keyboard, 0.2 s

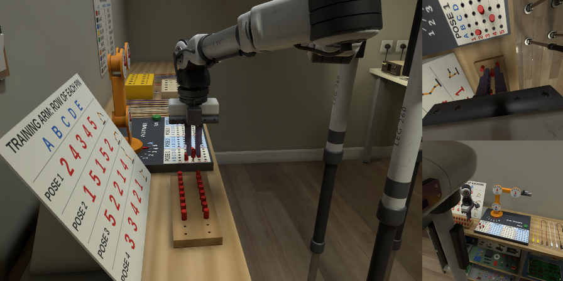R -38 341 786, -1 100 0, 99 1 11, 10. Camera 430, 0 37 93, 100 -1 0

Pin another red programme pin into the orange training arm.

> d1 r1 w50 x10
